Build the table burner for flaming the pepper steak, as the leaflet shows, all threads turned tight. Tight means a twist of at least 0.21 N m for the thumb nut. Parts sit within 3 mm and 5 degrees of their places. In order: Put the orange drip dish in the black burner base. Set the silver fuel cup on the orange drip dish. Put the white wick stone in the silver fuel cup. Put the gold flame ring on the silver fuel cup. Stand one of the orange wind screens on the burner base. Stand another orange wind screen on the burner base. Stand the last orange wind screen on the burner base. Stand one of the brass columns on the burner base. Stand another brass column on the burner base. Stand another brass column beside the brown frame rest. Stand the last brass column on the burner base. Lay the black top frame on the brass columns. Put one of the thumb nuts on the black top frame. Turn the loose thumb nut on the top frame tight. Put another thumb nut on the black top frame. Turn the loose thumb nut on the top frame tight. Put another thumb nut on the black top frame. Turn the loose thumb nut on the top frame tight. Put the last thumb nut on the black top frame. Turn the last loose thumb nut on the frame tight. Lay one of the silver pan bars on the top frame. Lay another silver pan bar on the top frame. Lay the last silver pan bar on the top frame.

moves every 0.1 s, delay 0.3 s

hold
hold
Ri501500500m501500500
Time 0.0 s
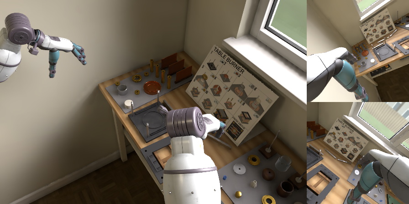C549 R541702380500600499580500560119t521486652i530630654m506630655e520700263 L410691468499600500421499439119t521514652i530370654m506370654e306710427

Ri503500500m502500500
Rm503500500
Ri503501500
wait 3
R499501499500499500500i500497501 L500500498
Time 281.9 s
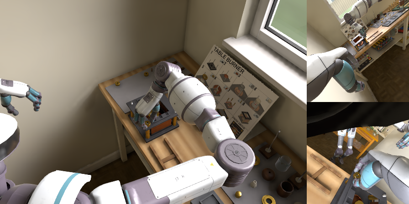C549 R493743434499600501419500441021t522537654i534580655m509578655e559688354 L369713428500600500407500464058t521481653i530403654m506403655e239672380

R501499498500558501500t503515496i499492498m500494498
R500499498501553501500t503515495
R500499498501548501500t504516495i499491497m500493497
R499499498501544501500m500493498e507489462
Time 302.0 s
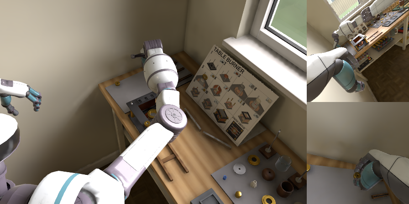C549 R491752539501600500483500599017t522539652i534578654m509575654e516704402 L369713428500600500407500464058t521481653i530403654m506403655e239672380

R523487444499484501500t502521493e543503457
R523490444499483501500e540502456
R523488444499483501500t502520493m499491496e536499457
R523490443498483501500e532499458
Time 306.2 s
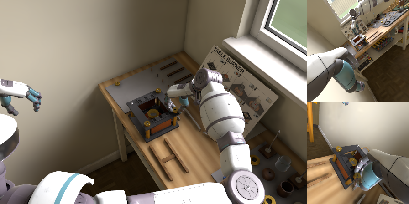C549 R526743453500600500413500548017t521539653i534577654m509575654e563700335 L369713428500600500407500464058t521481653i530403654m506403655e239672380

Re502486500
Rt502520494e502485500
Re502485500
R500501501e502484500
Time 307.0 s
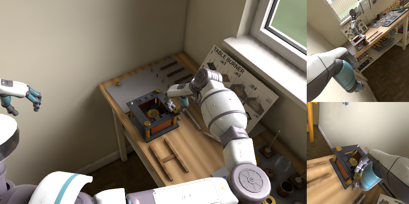C549 R526743453500600500413500548017t521538653i534577654m509575654e565688334 L369713428500600500407500464058t521481653i530403654m506403655e239672380

Re501486500
R500501500500500499500e501487499
Re500487502
Re500487501
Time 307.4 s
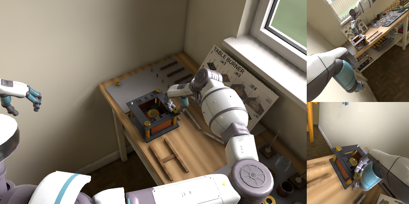C549 R526743453500600500413500549017t521538653i534577654m509575654e565683334 L369713428500600500407500464058t521481653i530403654m506403655e239673380

R501501501
hold
hold
hold
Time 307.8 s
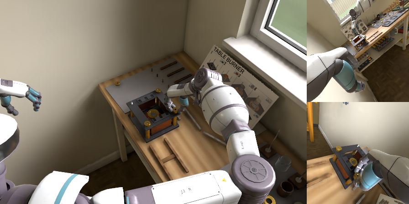C549 R526743453500600500413500548017t521539653i534577654m509575654e566678335 L369713428500600500407500464058t521481653i530403654m506403655e239672380

R501500500500516500500e503495487
R501500500500532500500
R500499499501540500500
R500499499501539500500
R500499499501537500500
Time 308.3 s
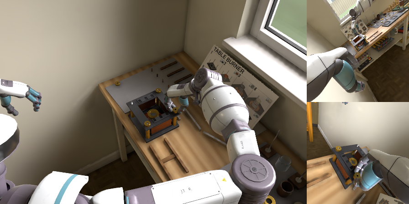C549 R526743453500600499420501559017t521539653i534577654m509575654e567677330 L369713428500600500407500464058t521481653i530403654m506403655e239672380

R500499499501535500500t503519494i498489496
R499499500501535500500
R499499500501535500500e500497498
R499499500500535500500
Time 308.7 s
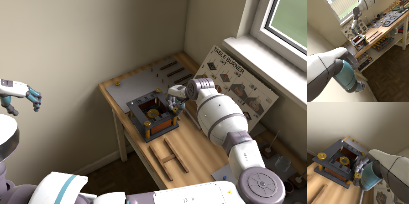C549 R526743453500600499461501592017t520539652i534577654m509576654e568677321 L369713428500600500407500464058t521481653i530403654m506403655e239672380

R499499500500537500500t504520494m499492496
R499499500500540500500i498488496m499491496
R499499500500543499500
R498500501499547499500t504521493
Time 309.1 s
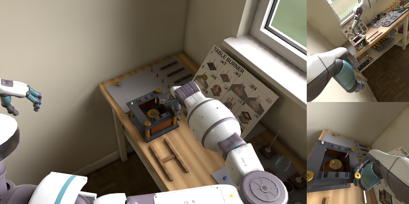C549 R526743452500600500508500600017t520539652i533577654m509576654e568676322 L369713428500600500407500464058t521481653i530403654m506403655e239672380

R498500501499551499500e490497548
R498500502499555499500
R499500502499556499500t502515496i499491498m500494498
R499500502499557499500t501505499i500498499m500498499e478500560
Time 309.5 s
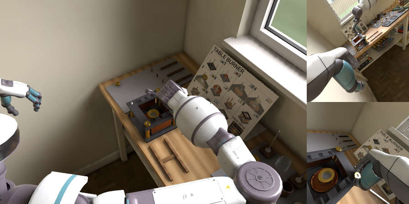C549 R525743452499600500564500577017t521539653i533577654m509575654e566676334 L369713428500600500407500464058t521481653i530403654m506403655e239672380

R499500502498552499500t501500500i500501500m500501500
R499500502498533499500t501500500
R499501501498513499500t501500500i500501500m500501500
Rt501500500i500501500
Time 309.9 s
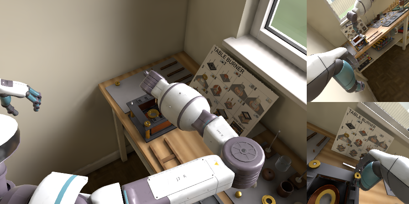C549 R525743452499600502599500511019t520537653i534577654m509576654e559676355 L369712428500600500407500464058t521481653i530403654m506403655e239672380

Rt501498499i500503500m500502499
Rt501498499
R500500501499486500500t501499499i500501500
R500499500499465500500t501500500m500502500e514494469
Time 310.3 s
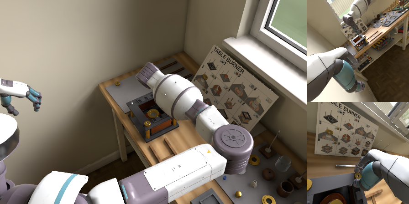C549 R525743453501600501600500491022t520536653i534579654m509578654e557677359 L369713428500600500407500464058t521481653i530403654m506403655e239672380

R501497498500449500500m500502501
R501497497501443500500t500500501m500502501
R501498497501442501500i500501500e519500439
R501499499501443501500
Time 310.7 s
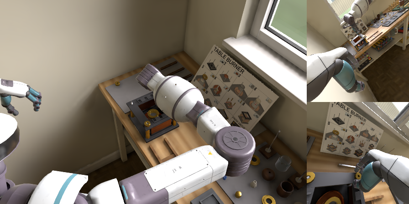C549 R525743453501600499598500520026t521534652i533581654m509580654e561675350 L369713429500600500407500464058t521481653i530403654m506403655e239672380

R501499500501447501500
R501499500501453501500
R501499499501457501500
R501499500502461501500e503500479
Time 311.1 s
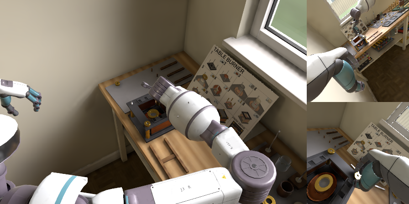C549 R525742453501600499555500583027t521534653i533581654m509582654e567676329 L369713428500600500407500464058t521481653i530403654m506403655e239673380

R502499500501463501500i500501500
R502499500501465501500
R502500501500465501500
R501500501500465501500
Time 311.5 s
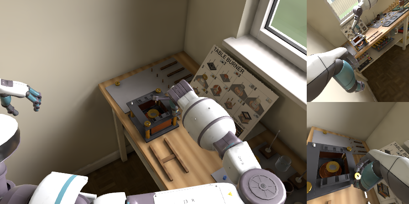C549 R525742452502600500501500600027t521534653i533581654m509582654e568676321 L369713428500600500407500464058t521481653i530403654m506403655e239672380

R501500501500465501500e498498515
R501499501500465501500
R501499501500462501500
R500500501499459501500
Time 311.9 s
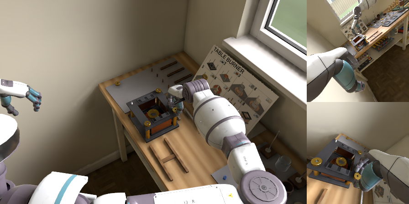C549 R525742452501600500454501589027t521534653i534582654m509582654e568677323 L369713428500600500407500464058t521481653i530403654m506403655e239672380

R500501501499455500500
R499500501499449500500e487502549
R499500501499444500500
R499499502499442500500e478500561
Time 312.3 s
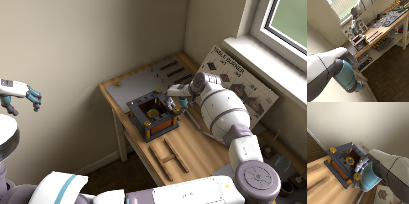C549 R526742453500600500415500553027t521534653i534582654m509582654e566678335 L369713428500600500407500464058t521481653i530403654m506403655e239672380

R499501502499442499500t500503500i500499500m500497500
R499500502499442499500t500505500i500497500m500495500e474497555
R498501501498452499500m500495500
R499500500498473499500t500503500i500497500m500501500
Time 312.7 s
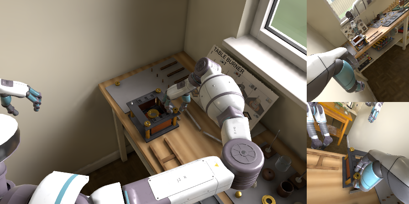C549 R526742453500600501402500480027t521534653i534582654m509582654e558679356 L369713428500600500407500464058t521481653i530403654m506403655e239672380

R500500499499501499500t500500499i500501501m500499500
R502500498499530499500t501509497i499497499m500495498e512500478
R502500498500549500500t502519494i499492497m499490496
R502499498500556500500t503525492i499489496m499488495e524500448
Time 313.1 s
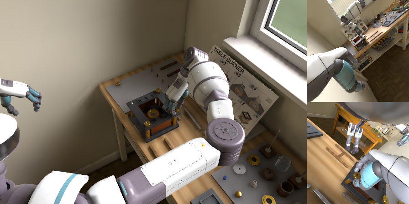C549 R525742453500600500425500434021t521538653i534580654m509579655e553679366 L369713428500600500407500464058t521481653i530403654m506403655e239672380

R501499498501558501500i499490497
R500498498501558501500t505522493e521496441
R499498497501555502500t505521493m500492497
R499498498502550502500t505520494m500493497
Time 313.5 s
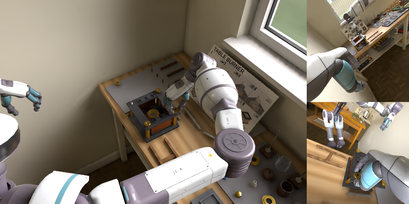C549 R526743453502600499400502491016t519541652i534579654m508575653e561679349 L370713428500600500407500464058t521481653i530403654m506403655e239673380

R498499498502545501500t505518495i498491498m500494498
R498498499502541501500t504516495i498492498
R498498499502537501500t504515496m500495498
R498498500502535501500t504514496i498493498m500496498
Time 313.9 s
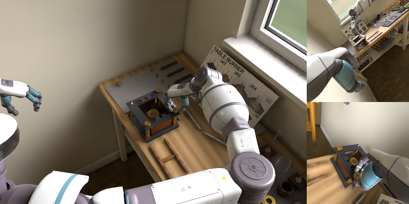C549 R526743453501600499420502560016t520541652i534579654m508575653e567678330 L370713428500600500407500464058t521481653i530403654m506403655e239672380

R497499500501535500500t504513496e502496486
R497499500501535500500t503512496i499494498m500497498
R497499500501535500500t503512497m500497499
R497499501501535500500
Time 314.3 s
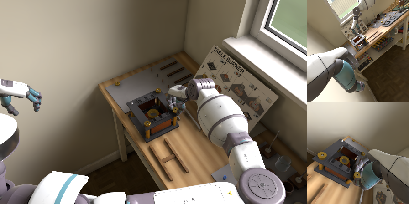C549 R526743452500600499460501592016t521540653i533580654m508575654e568677321 L369713428500600500407500464058t521481653i530403654m506403655e239672380

R497499501501538500500t504514496i499493498m500496498
R498499502501541500500t504515495
R498499502500545500500
R497499503500549499500e493497540
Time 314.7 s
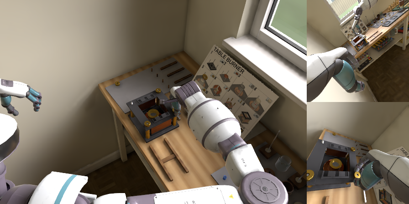C549 R526743452500600499508501600017t520540653i534579654m508575654e568677321 L370713428500600500407500464058t521481653i530403654m506403655e239672380

R498499503500553499500t504517495i498492498m500495498
R498499504500556499500e485496558
R499499504499558499500t503511497i499495499m500497499e481498562
R499499504499558499500t501502500i500499500m500499500e478500561
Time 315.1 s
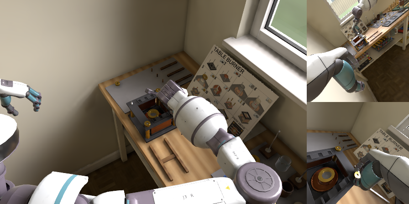C549 R525743452499600500565501576017t520540652i534579654m508575653e566676334 L369713428500600500407500464058t521481653i530403654m506403655e239672380

R500499504499550498500t501500500i501501500m500501500e479502551
R500500503499529498500t501500500
R500500501498511499500t501500500i500502500m500501500
Rt501499500i500502500m500501500
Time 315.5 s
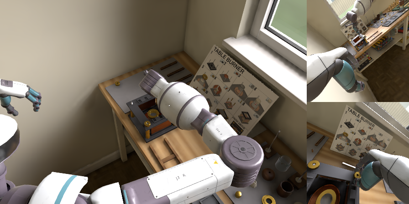C549 R525743452499600501600501508018t519538653i534579654m508575654e558677356 L369713428500600500407500464058t521481653i530403654m506403655e239673380

hold
R500500501500498500500t500499499m500501499
R500499501500482500500i500499500
R500498500500461500500
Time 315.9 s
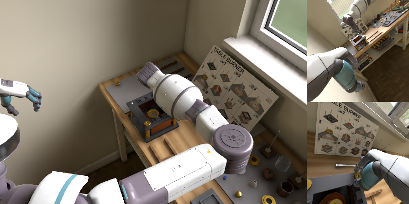C549 R525743453500600500600500491022t520537653i534581654m508577654e557677359 L369713428500600500407500464058t521481653i530403654m506403655e239673380

R501497498501447500500e520496449
R501497498501443500500
R501498498501443500500t500501500
R501500499501444501500e514501444
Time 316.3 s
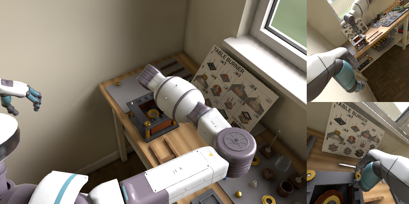C549 R525743453500600499597500524023t520536652i534580654m508579653e561676348 L369713428500600500407500464058t521481653i530403654m506403655e239673380

R501500499501449501500t501499501i500501500m501502501
R501499500502454501500m501503501
R501499500501458502500
R502499500501461502500
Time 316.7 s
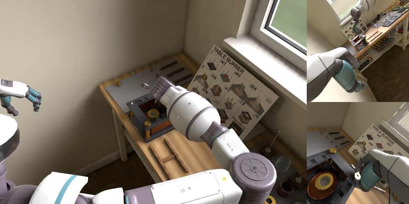C549 R525742452501600498552501585023t520536652i534580654m508578653e567676328 L369713428500600500407500464058t521481653i530403654m506403655e239673380

R502499501501464502500t500499500
R502500501501466501500i500501500e500499498
R501500501500466501500m500501500
R500500501500465501500
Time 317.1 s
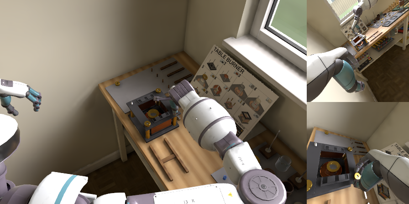C549 R525742452501600499497501600026t521535653i534581654m509581654e568677320 L369713428500600500407500464058t521481653i530403654m506403655e239673380

R500501500499465501500m500501501
R501500501500464501500
R501500501499461501500t501500500e495500528
R500500501499458501500
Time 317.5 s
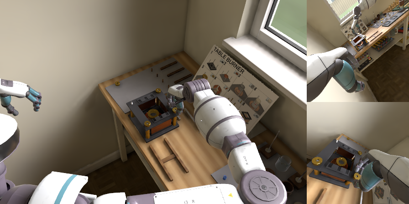C549 R525742452501600500451500587027t521534653i534582654m509582654e568677323 L369713428500600500407500464058t521481653i530403654m506403655e239672380

R499500501499453500500
R499501501499447500500e486504552
R499500502499444500500
R499500502498443499500i500501501m500499500e477500562
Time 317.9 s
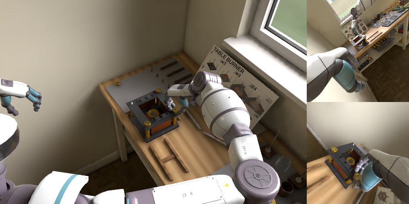C549 R526742453501600501413500549028t521534653i534582654m509582655e565678336 L369713428500600500407500464058t521481653i530403654m506403655e239672380

R498500502498442499500t500503501i500497501m500495500
R498501501498443499500t500504500i500496500m500494499e474497553
R498502500498458499500t500504500i499494500m500495500
Rt500503499i499497499m500499499
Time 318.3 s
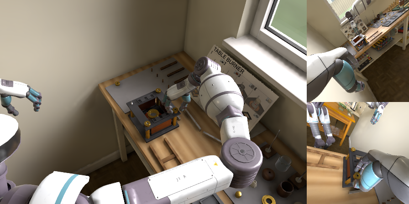C549 R526742453500600502403500475028t521534653i534583655m509582655e557679357 L369712428500600500407500464058t521481653i530403654m506403655e239672380

R501499499499510499500t501509497i499494498m500497498
R502500499499536499500t501516495i499491497m500494497e514500473
R502500498499553500500t502517495i499490497m500493497
R502499498500558501500t503518494i498489496m499492497e524499447
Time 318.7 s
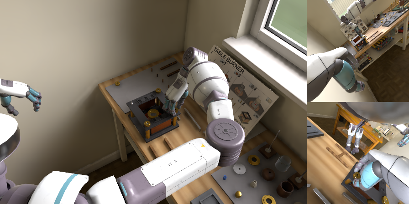C549 R525743453499600501425500434020t522538653i534580655m509577654e553679365 L369713428500600500407500464058t521481653i530403654m506403655e239673380

R501499498500558501500i498489497
R501498498501558501500t504518495
R500498498501555501500e516496445
R500498499502550501500t504517495
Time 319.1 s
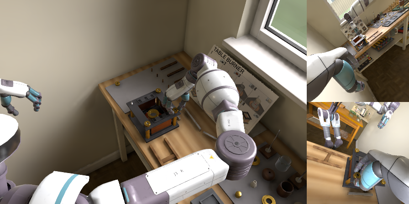C549 R526743453501600499400501497016t520540652i534579654m509576653e562679347 L369713428500600500407500464058t521481653i530403654m506403655e239672380

R499499499502545501500t503515496
R499499499502540501500t503514496i498490497m500494498
R499499499501537501500t502513496m500496498
R499499499501535501500t503512497i498492498m500496499
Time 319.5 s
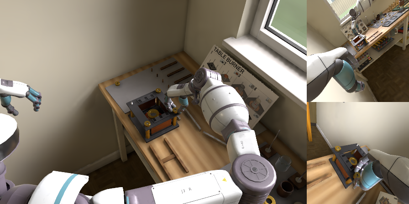C549 R526743453501600499423502564016t521540652i534579655m508575653e567677329 L369713428500600500407500464058t521481653i530403654m506403655e239672380

R499499499501535501500t503511497m500497499
R498499500501535500500
R498499500500535500500t502510497e501496498
R498499500501537500500i499492498
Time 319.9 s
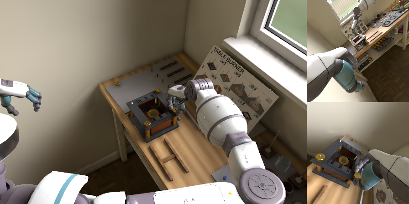C549 R526743452500600499465501594017t521540653i534579655m508575653e568677321 L369713428500600500407500464058t521481653i530403654m506403655e239672380

R498499500501540500500i499493498
R498499501500542499500t503510498
R498500501500546499500
R498500501500551499500
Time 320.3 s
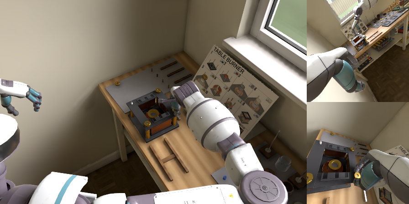C549 R526743452500600500513500599017t521539653i534579655m508575653e568676322 L369713428500600500407500464058t521481653i530403654m506403655e239672380

R498500502500555500500e487499553
R498500502499557500500t503509498i499494498m500498499
R499500503499558499500t501504499i499497499m500499500e480499561
R499501502498558499500t500501500i500501500m500501500
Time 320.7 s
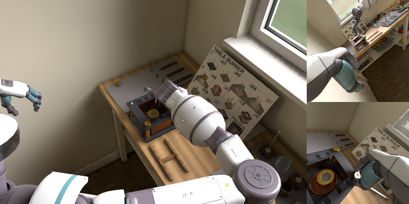C549 R525743452499600500571500571017t521539653i534579655m508575653e565677336 L369713428500600500407500464058t521481653i530403654m506403655e239672380

R499500502498543498500t501500500
R499500502498521498500t501500500i500501500m500501500
Rt501499500i500501500
Rt501498500i500503500m500501500
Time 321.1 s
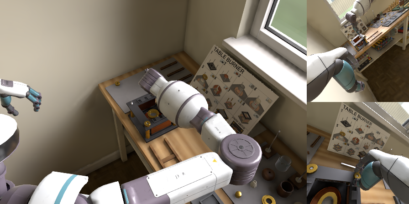C549 R525743452499600501600501501019t519538653i534579655m508576654e558678357 L369713428500600500407500464058t521481653i530403654m506403655e239672380

Rt502497499m500503499
R500500501500500500500i500503500
R500500501500487500500t501499500i500501500m500502500
R500499500500465500500m500502501e514494469
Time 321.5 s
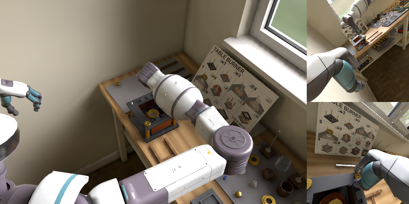C549 R525743453500600500600500491024t520536653i534581655m508578654e557678359 L369713428500600500407500464058t521481653i530403654m506403655e239672380

R501498498500449500500
R501496496501443500500m501501501
R501497497501443501500e519499439
R501499498501444501500
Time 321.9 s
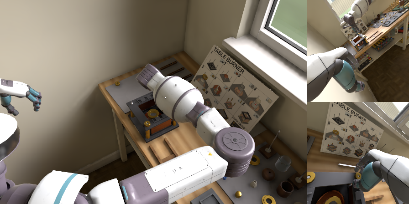C549 R525743454501600499598500521027t521534653i534583655m508581654e561677350 L369713429500600500407500464058t521481653i530403654m506403655e239673380

R501499500501447501500
R502500500502453501500i500499500
R502499500502457501500
R502500499501460501500e503498480
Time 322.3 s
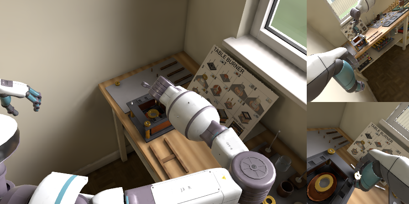C549 R525742452501600498556501583028t521534653i534583655m509582654e567677329 L369713428500600500407500464058t521481653i530403654m506403655e239672380

R502499500501463501500
R501498501501465501500
R501500500500465501500
R501500500500465501500
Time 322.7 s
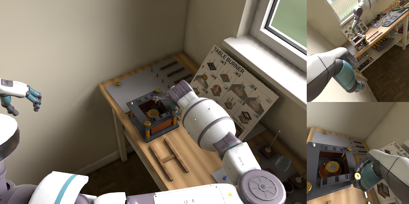C549 R525742452502600499500501600027t521534653i534582655m509582654e568677321 L369713428500600500407500464058t521481653i530403654m506403655e239673380

R501500501500464501500
R501500501500463501500e497500520
R501500501499460501500
R500499501499458500500
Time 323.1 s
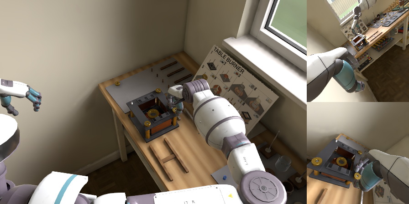C549 R525742452501600500454500589027t521534653i534582655m509582654e568678323 L369713428500600500407500464058t521481653i530403654m506403655e239673380

R499500501499453500500
R499501501499448500500e486503552
R500500502499444500500
R499501502499442500500i500499500e478500560
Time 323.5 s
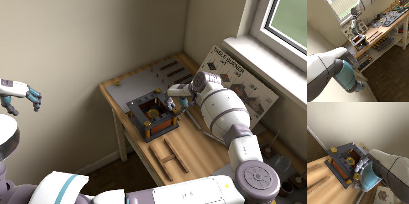C549 R526742452501600501414501551027t521534653i534582655m509582654e565679335 L369713428500600500407500464058t521481653i530403654m506403655e239672380

R499502501498442499500t500503500i500496500m500496500
R499502501498442499500t500504500i500494500m500495500e474498554
R499500501499456499500t500504500m500495500
R499500501499477499500t500500499i500499500m500499500
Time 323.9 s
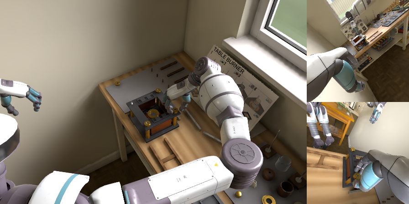C549 R526743453500600501403500477027t521534653i534581655m509582655e558680357 L369713428500600500407500464058t521481653i530403654m506403655e239673380

R501499500499507499500t501508498i499495498m500497498
R501500499499534499500t501515496i498491497m499494497e513500475
R502500498499551500500t502518495i498490496m499493496
R502499498500557501500i498490497m499493497e524499447
